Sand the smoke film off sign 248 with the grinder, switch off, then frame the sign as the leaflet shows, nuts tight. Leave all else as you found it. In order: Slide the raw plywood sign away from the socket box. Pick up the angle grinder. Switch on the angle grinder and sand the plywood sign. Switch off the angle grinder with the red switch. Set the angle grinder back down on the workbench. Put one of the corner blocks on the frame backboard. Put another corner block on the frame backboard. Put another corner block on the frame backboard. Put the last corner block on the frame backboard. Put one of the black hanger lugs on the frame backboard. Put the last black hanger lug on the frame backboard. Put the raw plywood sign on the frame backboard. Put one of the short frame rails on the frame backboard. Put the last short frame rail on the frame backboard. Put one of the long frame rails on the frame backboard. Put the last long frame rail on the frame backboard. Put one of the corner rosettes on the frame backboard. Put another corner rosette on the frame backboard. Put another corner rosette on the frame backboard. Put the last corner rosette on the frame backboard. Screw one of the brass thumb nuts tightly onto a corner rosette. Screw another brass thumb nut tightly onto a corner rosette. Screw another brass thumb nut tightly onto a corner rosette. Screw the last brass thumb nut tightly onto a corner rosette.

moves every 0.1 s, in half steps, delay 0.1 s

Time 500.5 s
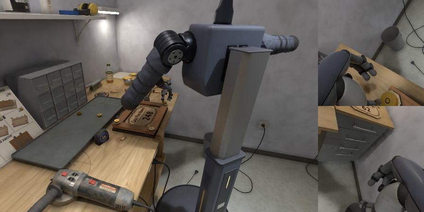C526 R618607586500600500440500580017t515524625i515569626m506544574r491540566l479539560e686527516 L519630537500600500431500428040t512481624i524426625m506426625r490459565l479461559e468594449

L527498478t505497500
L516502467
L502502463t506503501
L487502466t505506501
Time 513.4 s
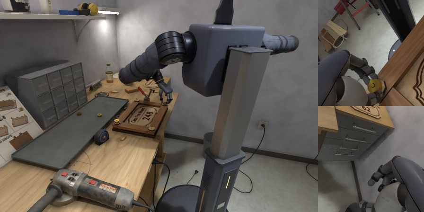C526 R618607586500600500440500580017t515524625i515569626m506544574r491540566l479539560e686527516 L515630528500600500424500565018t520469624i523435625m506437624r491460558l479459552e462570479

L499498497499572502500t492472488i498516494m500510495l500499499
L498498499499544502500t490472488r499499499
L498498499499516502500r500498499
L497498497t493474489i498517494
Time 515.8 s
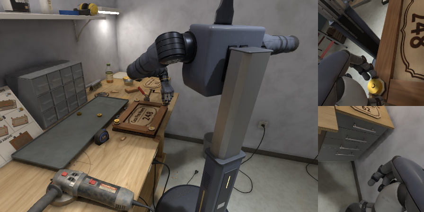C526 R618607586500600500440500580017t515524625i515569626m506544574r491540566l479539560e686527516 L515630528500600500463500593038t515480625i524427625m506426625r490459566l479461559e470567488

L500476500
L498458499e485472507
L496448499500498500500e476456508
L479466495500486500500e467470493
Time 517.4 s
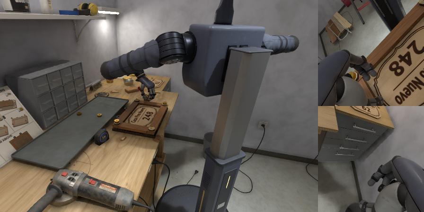C526 R618607586500600500440500580017t515524625i515569626m506544574r491540566l479539560e686527516 L483620519500600500411500545037t515479625i524427625m506427625r490459566l478461560e442560460

L446496485500464500500
L446498485500466500500
L446500485500466500500
L446498485500464500500
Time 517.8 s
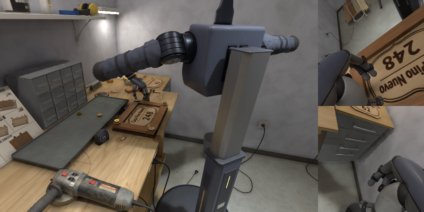C526 R618607586500600500440500580017t515524625i515569626m506544574r491540566l479539560e686527516 L471619516500600500402500519037t515479625i524427625m506427625r490459566l478461560e438558449

L446498485500464500500
L446498485500464500500
L450500487500466500500
L469500491500480500500
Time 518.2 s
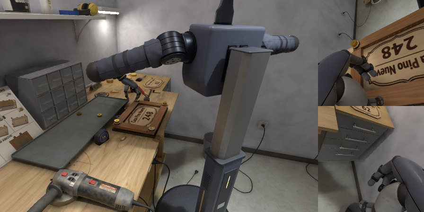C526 R618607586500600500440500580017t515524625i515569626m506544574r491540566l479539560e686527516 L459619513500600499400500491037t515479625i524427625m506427625r490459566l478461560e435556438

L491500497
hold
hold
hold
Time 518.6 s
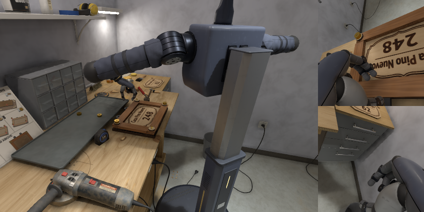C526 R618607586500600500440500580017t515524625i515569626m506544574r491540566l479539560e686527516 L455619512500600499402500482037t515479625i524427625m506427625r490459566l478461560e434555435

L477500494502484501500
L451500487502468501500
L443498482500464500500e492480461
L445500483500464500500e493478466
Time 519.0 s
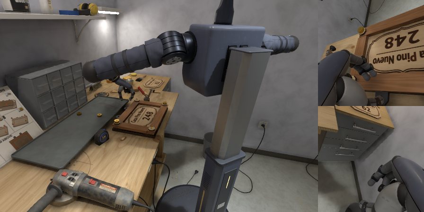C526 R618607586500600500440500580017t515524625i515569626m506544574r491540566l479539560e686527516 L450619511500600500404500471037t515479625i524427625m506427625r490459566l478461560e433554431

L446500485500464500500
L446500485500464500500
L445500487499464502500
L446500485499464502500
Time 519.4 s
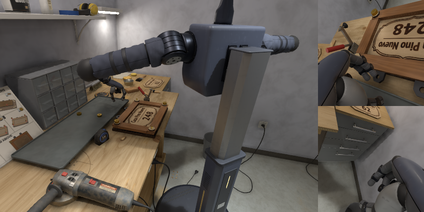C526 R618607586500600500440500580017t515524625i515569626m506544574r491540566l479539560e686527516 L438619507500600500416500445037t515479625i524427625m506427625r490459566l478461560e432550423

L446502485500464500500
L446502485500464500500
L446502485500464500500
L446500485502464501500
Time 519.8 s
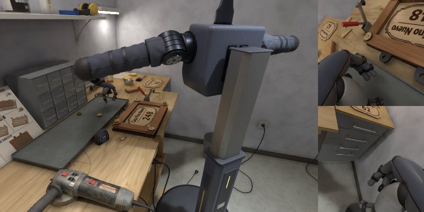C526 R618607586500600500440500580017t515524625i515569626m506544574r491540566l479539560e686527516 L425619504500600499435500424037t515479625i524427625m506427625r490459566l478461560e432547418

L446502485501464503500
L446502485499464502500
L446502485500464500500
L446504485500464500500
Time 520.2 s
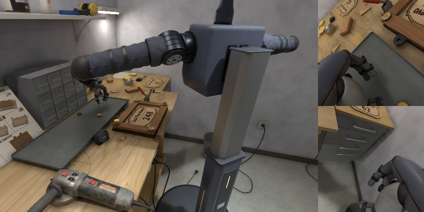C526 R618607586500600500440500580017t515524625i515569626m506544574r491540566l479539560e686527516 L413619501500600500458500409037t515479625i524427625m506427625r490459566l478461560e432545413

L446504485500464500500
L446502485500464500500
L446504485499464502500
L446504485499466502500
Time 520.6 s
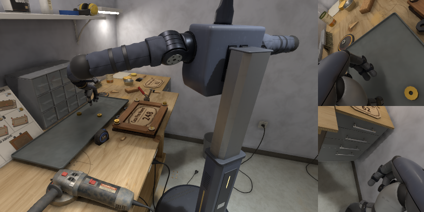C526 R618607586500600500440500580017t515524625i515569626m506544574r491540566l479539560e686527516 L399620497501600500489500401037t515479625i524427625m506427625r490459566l478461560e433544411

L446504485500466500500
L446504485500464500500
L448504486499464502500e496492505
L449504488501466503500
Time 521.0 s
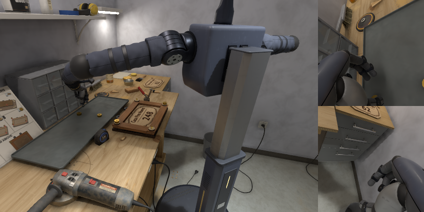C526 R618607586500600500440500580017t515524625i515569626m506544574r491540566l479539560e686527516 L389621494501600500513499401037t515479625i524427625m506427625r490459566l478461560e433544411

L463512491501476503500
L481522493500486500500
L492516497
hold
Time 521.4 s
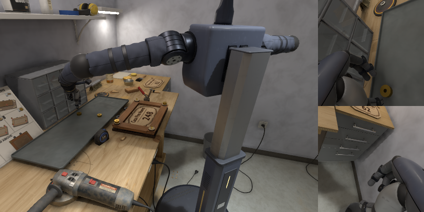C526 R618607586500600500440500580017t515524625i515569626m506544574r491540566l479539560e686527516 L381624492500600500531500405037t515479625i524427625m506427625r490459566l478461560e432544413

hold
hold
L500510500
L499524502499498502500
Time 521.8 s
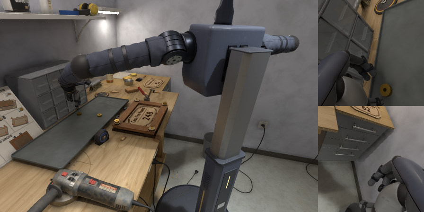C526 R618607586500600500440500580017t515524625i515569626m506544574r491540566l479539560e686527516 L380625492500600500532500405037t515479625i524427625m506427625r490459566l478461560e432544413

L499540504
L499546504500498500500
L497538501
L500524500
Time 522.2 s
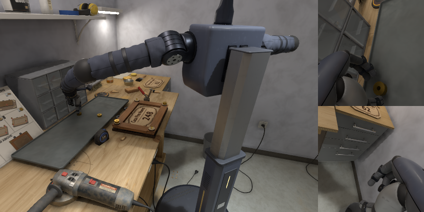C526 R618607586500600500440500580017t515524625i515569626m506544574r491540566l479539560e686527516 L380633493500600500533500406037t515479625i524427625m506427625r490459566l478461560e433549416

L501518498
L501514498
L500508500
hold
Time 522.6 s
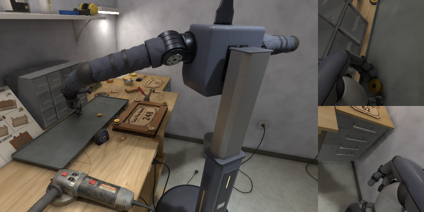C526 R618607586500600500440500580017t515524625i515569626m506544574r491540566l479539560e686527516 L380637493500600500533500406037t515479625i524427625m506427625r490459566l478461560e433552418

hold
hold
Lt500490500i500508500m500508500
Lt500487500i500512500m500512500
Lt500487500i500512500m500512500
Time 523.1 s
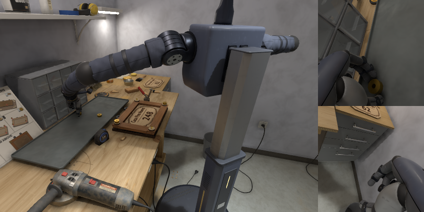C526 R618607586500600500440500580017t515524625i515569626m506544574r491540566l479539560e686527516 L380637493500600500533500406024t515472625i524434626m506433625r490459566l478461560e433552418

Lt500499499i500501500m500500499
Lt500492497i499502498m500500498r500500499l501500499
Lt501485494i498504497m500503497r500500497l501500497
Lt502483494i498507497m500506497
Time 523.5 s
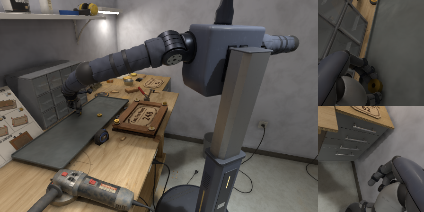C526 R618607586500600500440500580017t515524625i515569626m506544574r491540566l479539560e686527516 L380637493500600500533500406021t515470624i524434625m506434625r490459565l479461559e433552418

Lt502486496i499509498r500500497l501499497
Lt501486496i499510498m499508498r500500497l501499497
Lt501488497i499509498m499506498
Lt501490498i499507498m500505499r500500497l500500498
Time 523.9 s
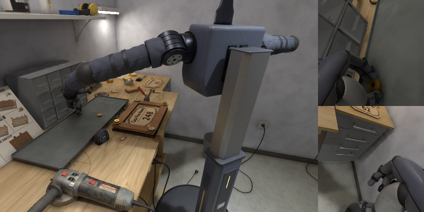C526 R618607586500600500440500580017t515524625i515569626m506544574r491540566l479539560e686527516 L380637493500600500533500406020t515470624i524434625m506435625r490459561l479460555e433552418

Lm500504499l500500498
Lt501489497r500499497l500500498
L500496500l500499498
L500492500
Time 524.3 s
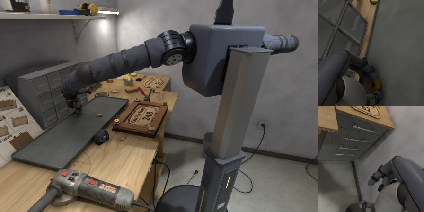C526 R618607586500600500440500580017t515524625i515569626m506544574r491540566l479539560e686527516 L380637493500600500533500406020t515470624i524435625m506435625r490459558l479460553e433552418

L500486500r499499498
L500482500
L500470500l500499499
L501458498
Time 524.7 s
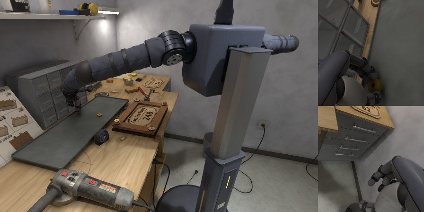C526 R618607586500600500440500580017t515524625i515569626m506544574r491540566l479539560e686527516 L380634493500600500533500406020t515470624i524435625m506435625r490458556l479459552e433551417

L503438499
L502414501
L506404502500498500500
L513408507500496500500
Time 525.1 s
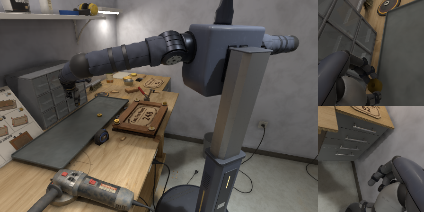C526 R618607586500600500440500580017t515524625i515569626m506544574r491540566l479539560e686527516 L380618493499600500534500406020t515470624i524435625m506435625r490458556l478458551e432543412

L530428517501492498500r500499500
L555454530501484498500t501487496i499508498m500505498
L575476541498480499500t501486496m500506498
L585488547498478499500t502484495i498509497m500507497
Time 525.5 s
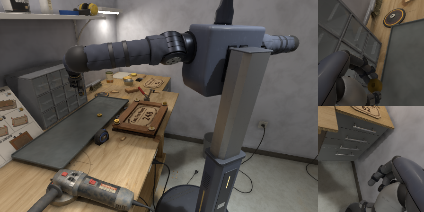C526 R618607586500600500440500580017t515524625i515569626m506544574r491540566l479539560e686527516 L389605498499600500542500409020t515470624i524435625m506435625r490457556l478458551e432536406

L591492549500474500500
L593494550500474500500e495506521
L591494549500474500500m500506498
L589494548500474500500
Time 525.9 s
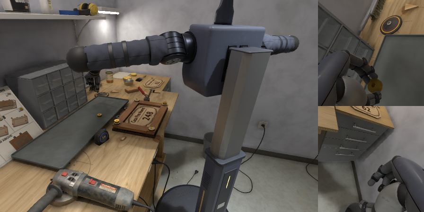C526 R618607586500600500440500580017t515524625i515569626m506544574r491540566l479539560e686528516 L410603508499600499558500418019t515470624i523435625m506436624r490457556l478458551e432537409

L591500549501474498500
L591502549501474498500
L591504549500474500500
L591504549500476500500
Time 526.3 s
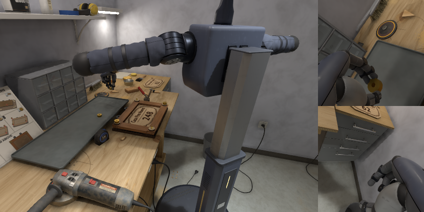C526 R618607586500600500440500580017t515524625i515569626m506544574r491540566l479539560e686528516 L430603519500600500573500432019t516470624i523434625m506435625r490457556l478458551e431543421

L591506549500476500500
L591508549500474500500
L589510548498476499500e532540602
L587512548497476501500e539536601
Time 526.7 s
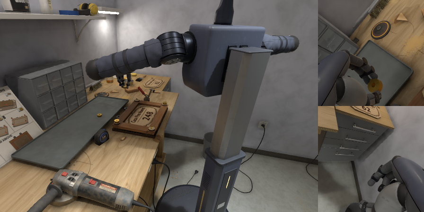C526 R618607586500600500440500580017t515524625i515569626m506544574r491540566l479539560e686528516 L450604530500600500585500447019t516470624i523434625m506435625r490457556l478458551e434554441

L572528538499480502500e540534580
L549554524500488500500t500487496i499509498m500505498e534536548
L524566510500494500500t501485495m500506498e524532521
L506560502t500490497i499507498m500503499
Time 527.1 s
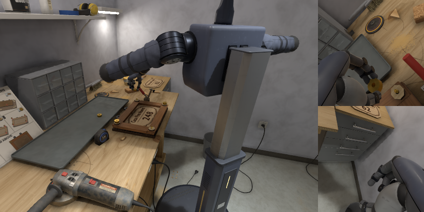C526 R618607586500600500440500580017t515524625i515569626m506544574r491540566l479539560e686527516 L464613537500600499591500458019t515470624i524434625m506435625r490457556l478458551e442562458

L501542498t501488497i499508498m500504499
Lt500490497i499507498
Lt501490497
L500498500
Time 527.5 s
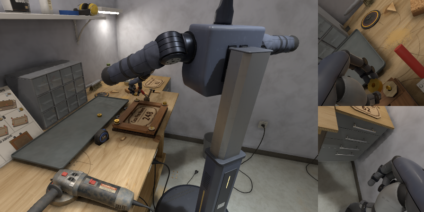C526 R618607586500600500440500580017t515524625i515569626m506544574r491540566l479539560e686527516 L464620537499600500591500459020t515470624i524435625m506435625r490457556l478458551e445566458

hold
L501510503
L505526510501500498500
L507530511
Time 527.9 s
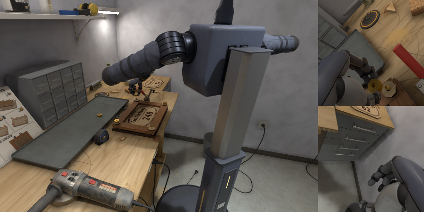C526 R618607586500600500440500580017t515524625i515569626m506544574r491540566l479539560e686527516 L465622538500600500591500459020t515470624i524435625m506435625r490457556l478458551e445566458

L504522508
L501514503
hold
hold
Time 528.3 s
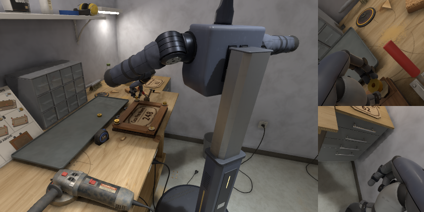C526 R618607586500600500440500580017t515524625i515569626m506544574r491540566l479539560e686527516 L465626540500600500591500459020t515470624i524435625m506435625r490457556l478458551e447568459

L500498500
hold
L500500500
L500504500
L500508500
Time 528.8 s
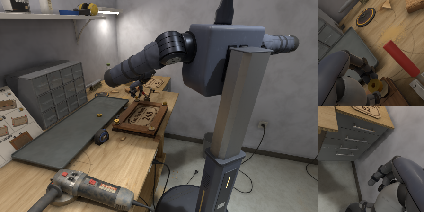C526 R618607586500600500440500580017t515524625i515569626m506544574r491540566l479539560e686527516 L465627540500600500591500459020t515470624i524435625m506435625r490457556l478458551e447568459

L500510500
L500510500
L500512500
L500510500
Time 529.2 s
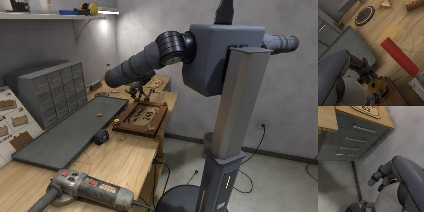C526 R618607586500600500440500580017t515524625i515569626m506544574r491540566l479539560e686527516 L465629540500600500591500459020t515471624i524435625m506435625r490457556l478458551e448569459

hold
Lt502487497
Lt502485496i499507498m500504498
Lt503483496i499508498m500505498
L497504501t501492498i499504499m500503499
L492502506t500501500i499500500m500500501
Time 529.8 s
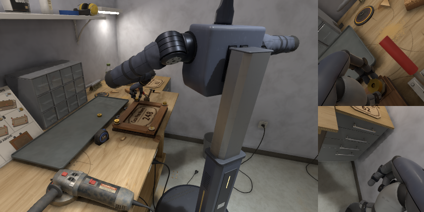C526 R618607586500600500440500580017t515524625i515569626m506544574r491540566l479539560e686527516 L465629540500600500591500459020t515471624i524435625m506436624r490457556l478458551e448570459

L480500503t500502500i500498500m500498500
L468502495t500502499i500496500m500496500
L458502492t500500499i501495500m500495500e484486484
L458500498t501501499i500493500m500493500r500501502l500501501e486484491
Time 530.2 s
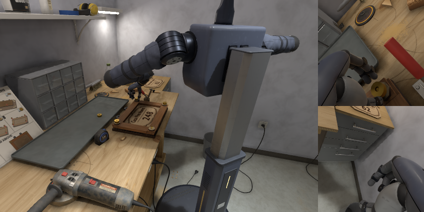C526 R618607586500600500440500580017t515524625i515569626m506544574r491540566l479539560e686527516 L462630539501600500591499458032t514480625i523433625m506434624r490457556l478458551e447569458

L462498512m500494500r500502504l501503503
L474498525r500501503l501502505
L489498532t504495500m500498501r500501506
L504498535t506495500l500500502
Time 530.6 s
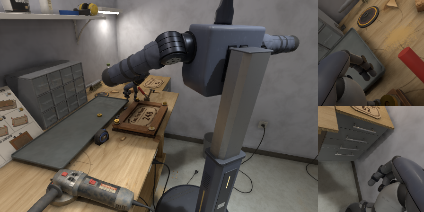C526 R618606585500600500440500580017t515524625i515569626m506544574r491540566l479539560e686527516 L455630542500600499591500459040t511482624i523427625m506427625r490459560l479461555e445567458

L520498533r500501505l500500502
L531500521t508501501r500500502
L534502506t506505501r500500502l500500502
L534502489t503507501
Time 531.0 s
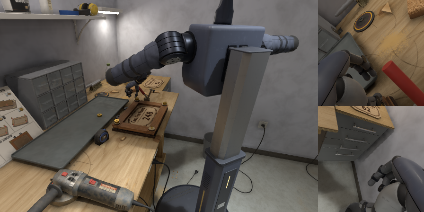C526 R618607586500600500440500580017t515524625i515569626m506544574r491540566l479539560e686527516 L458630547500600500591500459033t518475624i523427625m506426625r490460565l478461557e448568463

L523500476t500505501l500500502
L509500469t498504501
L494500468t497502500l501500501
L482500473t495500500
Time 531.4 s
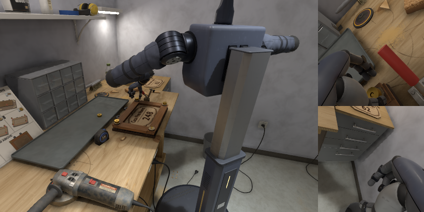C526 R618607586500600500440500580017t515524625i515569626m506544574r491540566l479539560e686527516 L463630542500600500591500459040t520482625i523427625m506426625r490460566l478461559e448569461

L472500484t494498499e483488481
L465500496t494495499
L466498511t496493499
L474498525t499491499
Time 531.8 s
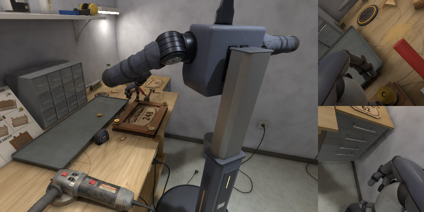C526 R618607586500600500440500580017t515524625i515569626m506544574r491540566l479539560e686527516 L457630539500600500591500459044t512486625i523427625m506426625r490460566l479461559e445568457

L488500534t502492500
L505500534t504495500
L519498530t506497500
L531500521t507501501
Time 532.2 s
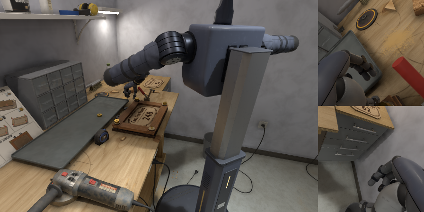C526 R618606586500600500440500580017t515524625i515569626m506544574r491540566l479539560e686527516 L455630545500600500591500459033t510475623i523427625m506426625r490460566l479461559e447568460

R503500499 L536500506t506504501
R501500498 L534502489t505507501
L525502477t502509501
L512502466t499510501e491498484
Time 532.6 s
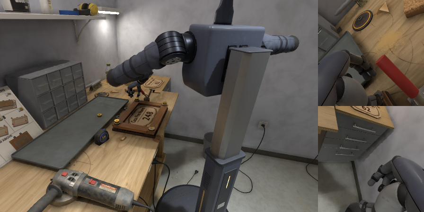C526 R618607586500600500440500580017t515524625i515569626m506544574r491540566l479539560e686527515 L462630546500600500591500459032t520473624i523427625m506426625r490460566l479461559e449569463

L497502465t496509501
L483502469t493507501
R498498499 L471502479t492502500
L465500496t494498500
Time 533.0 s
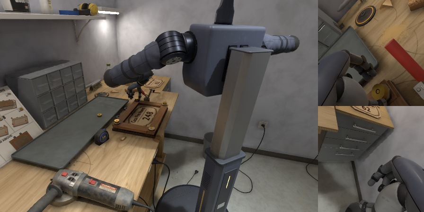C526 R618607586500600500440500580017t515524625i515569626m506544574r491540566l479539560e686527515 L461630539500600500591500459044t517486625i523427625m506426625r490460566l479461559e447569459

L469500510t496495500
L477500524t499494500
L491500531t502493500
L506500532t504495500
